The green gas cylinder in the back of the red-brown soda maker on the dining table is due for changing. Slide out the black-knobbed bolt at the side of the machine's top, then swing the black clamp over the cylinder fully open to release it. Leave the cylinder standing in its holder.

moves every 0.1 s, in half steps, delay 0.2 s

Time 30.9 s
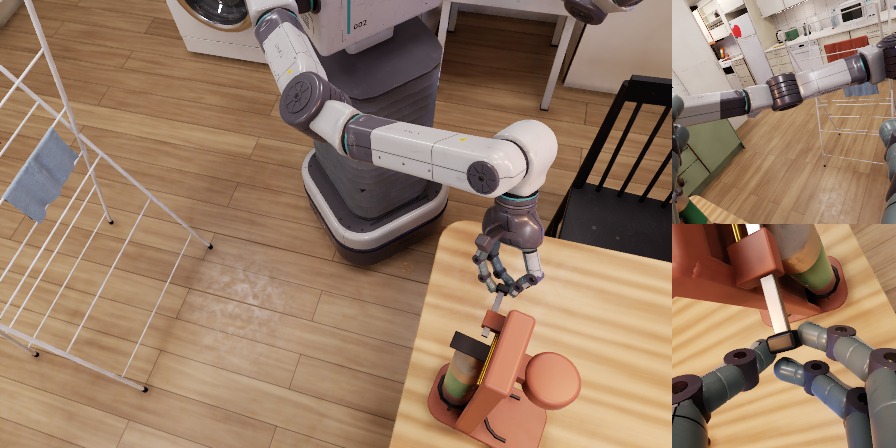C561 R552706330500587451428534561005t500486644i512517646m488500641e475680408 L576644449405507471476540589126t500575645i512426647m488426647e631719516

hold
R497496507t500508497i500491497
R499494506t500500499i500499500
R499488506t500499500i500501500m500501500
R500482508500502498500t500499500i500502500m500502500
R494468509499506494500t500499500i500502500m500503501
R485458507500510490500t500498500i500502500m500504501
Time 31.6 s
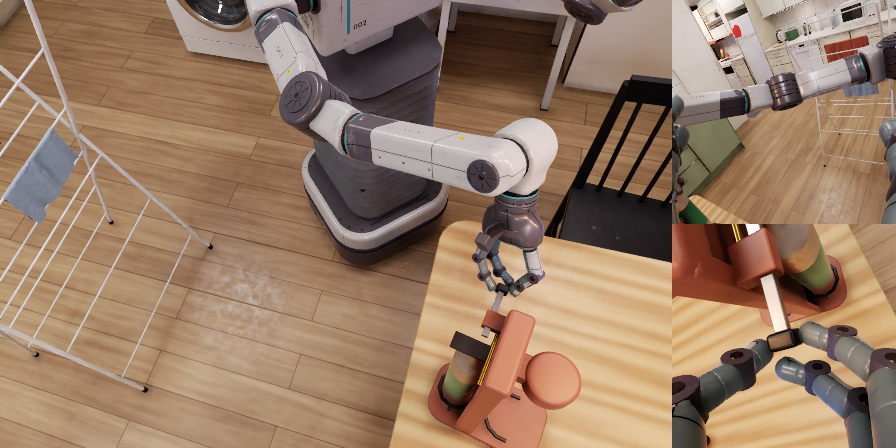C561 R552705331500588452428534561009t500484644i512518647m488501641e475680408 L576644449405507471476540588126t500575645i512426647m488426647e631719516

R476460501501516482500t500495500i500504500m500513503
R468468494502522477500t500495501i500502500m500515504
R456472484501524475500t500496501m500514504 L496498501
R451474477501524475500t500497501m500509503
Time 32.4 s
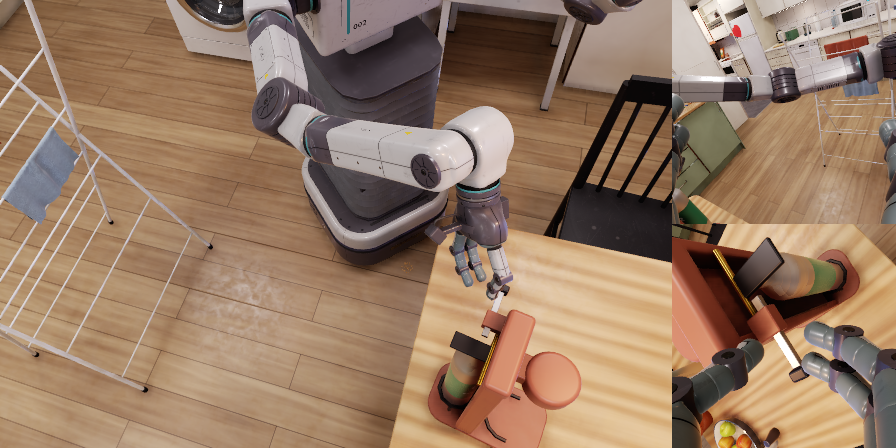C561 R539693326511586451459549577026t500478646i512521646m488520646e463679405 L576644449405507471476540588126t500575645i512426647m488426647e631720516

R451502469501524473500m500501500
R455510468499524476500
R459516465499524476500
R463522464499522476500
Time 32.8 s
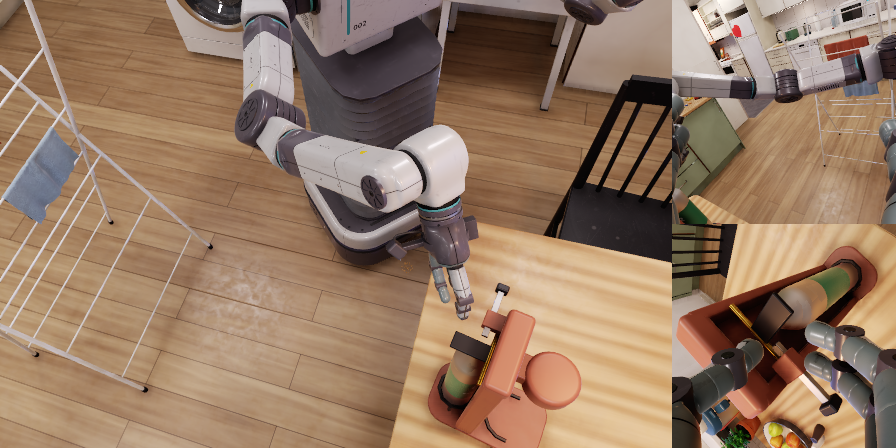C561 R529693318518584449484554582027t500477646i512522647m488522647e454684404 L576644449405507471476540589126t500575645i512426647m488426647e631720516

R472518473501518482500
R480514481500512488500
R490506492499506494500
hold
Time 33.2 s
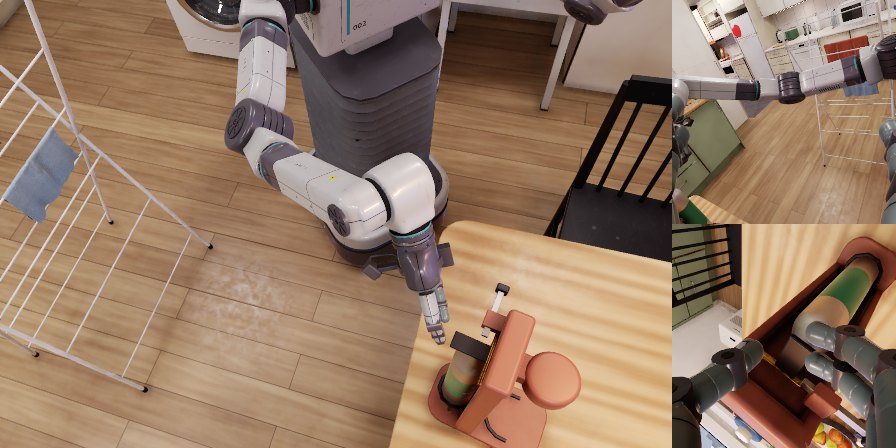C561 R522698311523581446505555584028t500477646i512522647m488522646e448689404 L576644449405507471476540589126t500575645i512426647m488426647e631720516

hold
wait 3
R500496502
R502496502
hold
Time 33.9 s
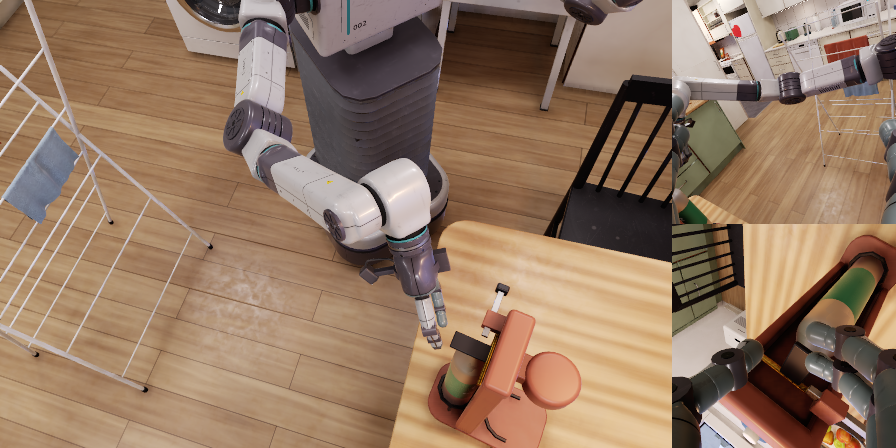C561 R521699310523580445507555583028t500477646i512522647m488522646e447690404 L576644449405507471476540589126t500575645i512426647m488426647e631720516

hold
hold
R494504503501504496500
R492516502500510490500
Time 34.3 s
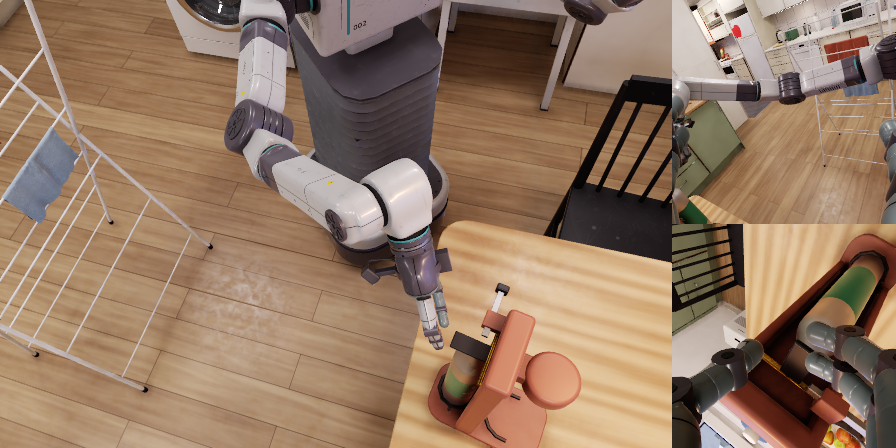C561 R522698310523580445507555583028t500477646i512522647m488522646e448690404 L576644449405507471476540589126t500575645i512426647m488426647e631720516

R492530500501518482500
R494540499502522477500
R500542498501524475500
R508540498499524476500
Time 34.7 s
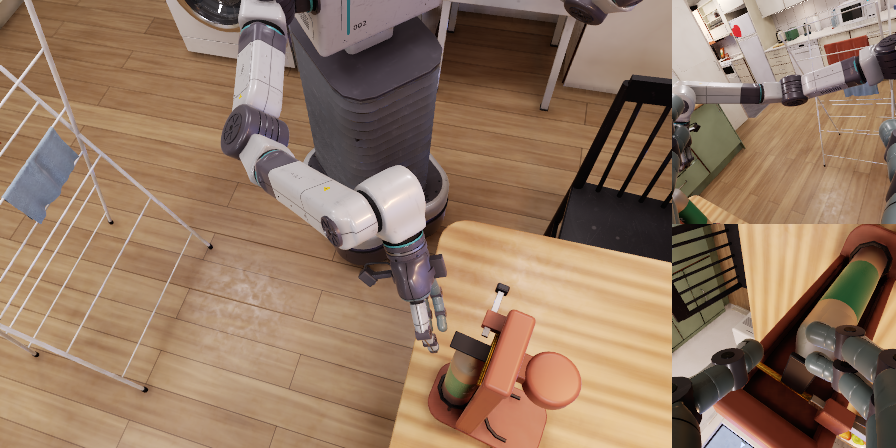C561 R521703310526578443520553582028t500477646i512522647m488522646e445694404 L576644449405507471476540588126t500575645i512426647m488426647e631720516

R519528494499516484500
R528512488
R526492489500502498500
R515478495
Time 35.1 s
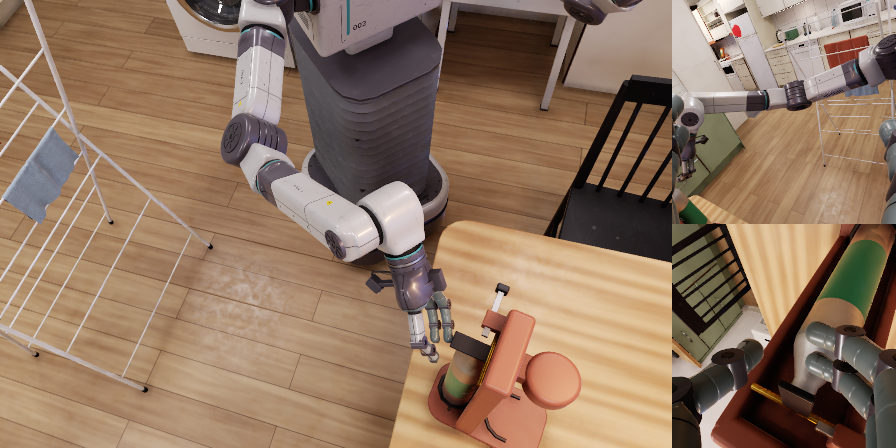C561 R524711308528575440539549578028t500477646i512522647m488522646e443701406 L576644449405507471476540589126t500575645i512426647m488426647e631720516

R504468501
R500460502
R502454500
R510444498m500497499
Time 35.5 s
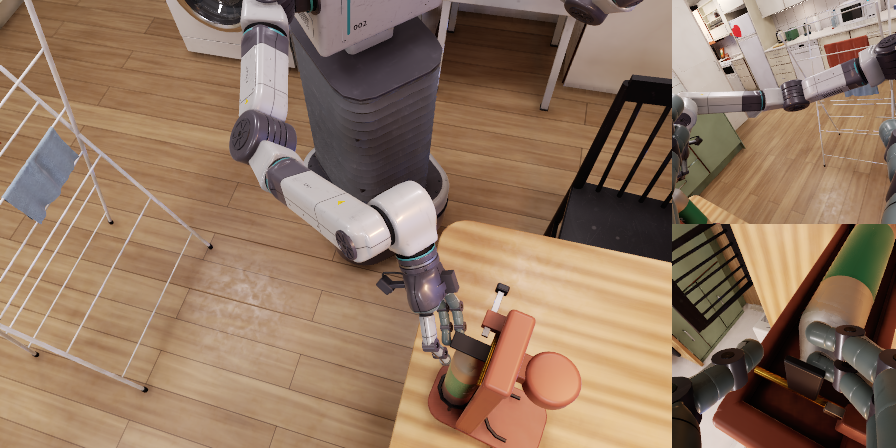C561 R527708306528575440539549578029t500477646i512522647m488524647e448698405 L576644449405507471476540589126t500575645i512426647m488426647e631720516

R522452496m500496499
R529460490
R528470488
R524482489m500497500
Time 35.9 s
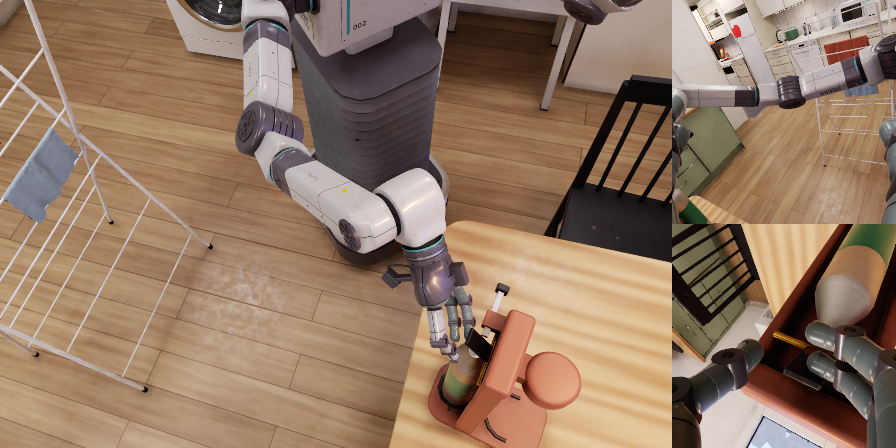C561 R530698305528574440539549578028t500477646i512522647m488523647e452691404 L576644449405507471476540588126t500575645i512426647m488426647e631720516

R517490493m500498500
R510494498
hold
R502496502m500499500
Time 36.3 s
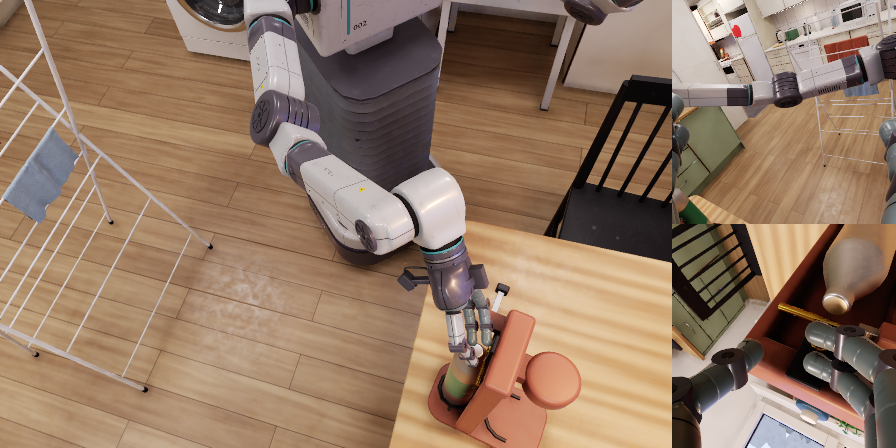C561 R535695302528575440539548578027t500477646i512522647m488521646e460685405 L576644449405507471476540589126t500575645i512426647m488426647e631720516

hold
Rm500499500
Rt500497500i500502500m500502500
R493492505t500492500i500508500m500509500
R482486512t500486500i500513500m500517500
R461476528t500483500i500517500m500521500
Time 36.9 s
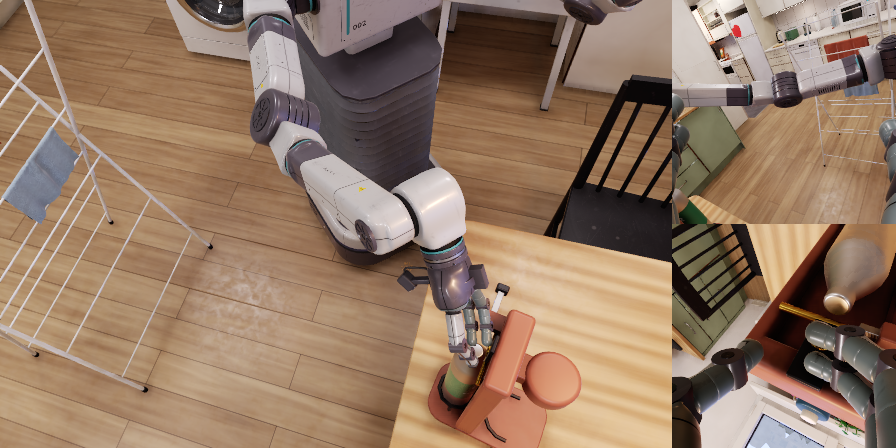C561 R535695302528575440539549578028t500477646i512523647m488521646e461685405 L576644449405507471476540588126t500575645i512426647m488426647e631720516

R443462544t500485500i500515500
R433450554m500508500
R438450557i500505500e447512500
R446448559
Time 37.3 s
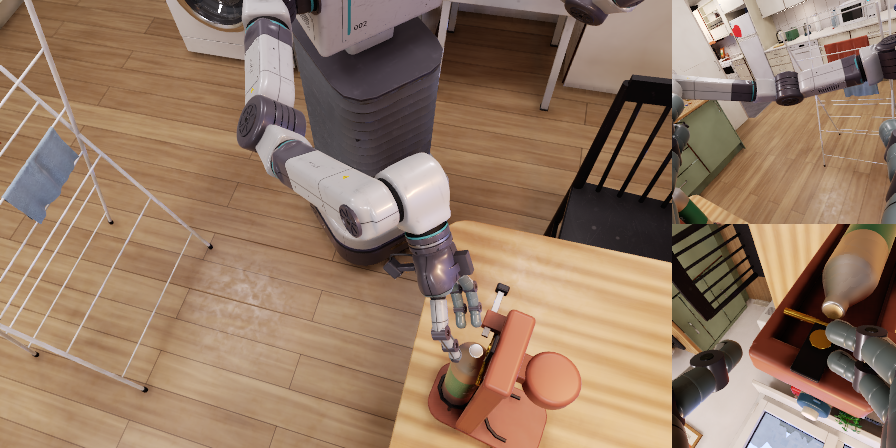C561 R528690307528574439539549578062t500460646i512538647m488540647e452688404 L576644449405507471476540589126t500575645i512426647m488426647e631720516

R454452560
R467458549
R478472535
R489482518
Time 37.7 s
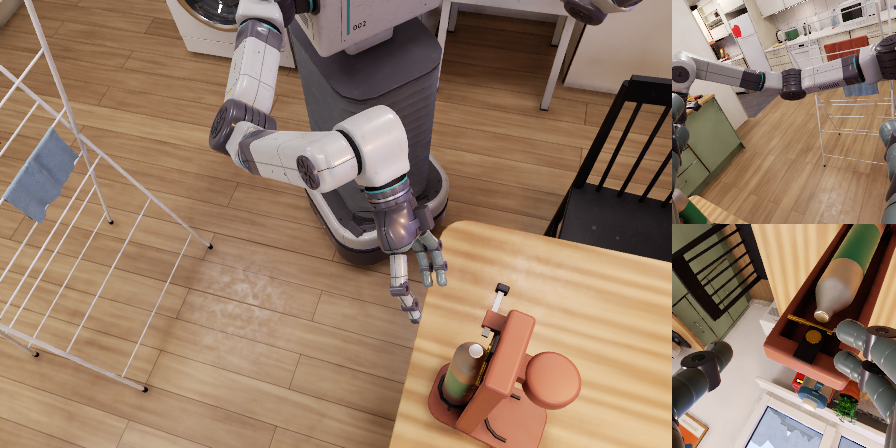C561 R516679319528574439540549578070t500456646i512543647m488543647e439689404 L576644449405507471476540589126t500575645i512426647m488426647e631720516

R495492507
hold
hold
hold
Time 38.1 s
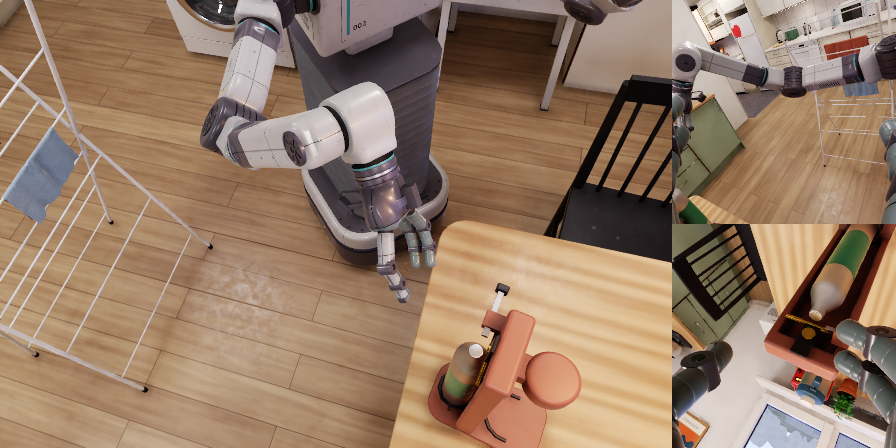C561 R513676323528574439539549578070t500456646i512543647m488543647e436689405 L576644449405507471476540589126t500575645i512426647m488426647e631720516

hold
hold
hold
hold
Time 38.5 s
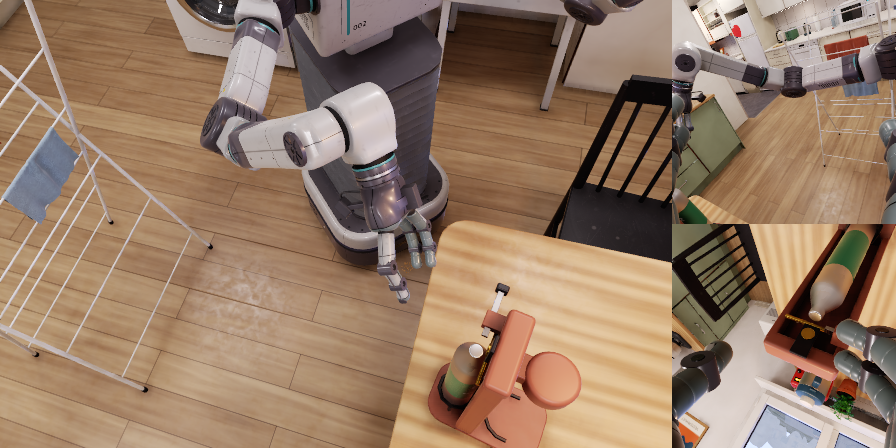C561 R513676323528574439539549578070t500456646i512543647m488543647e436689405 L576644449405507471476540589126t500575645i512426647m488426647e631720516

hold
hold
hold
hold
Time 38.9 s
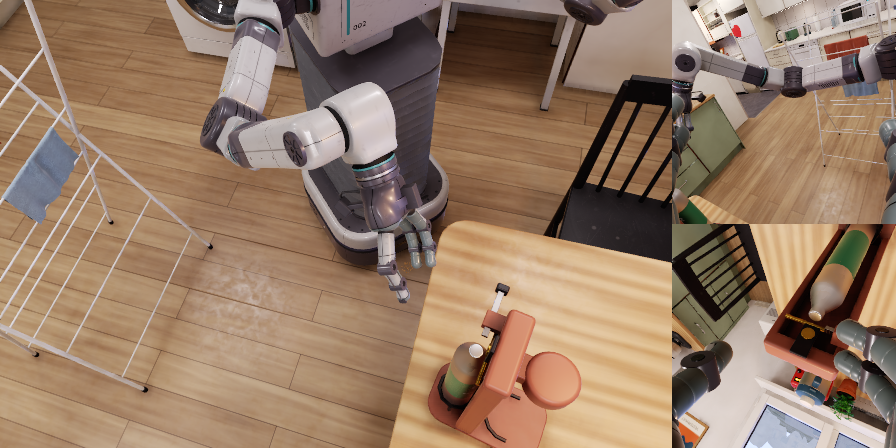C561 R513676323528574439539549578070t500456646i512543647m488543647e436689405 L576644449405507471476540589126t500575645i512426647m488426647e631720516

done
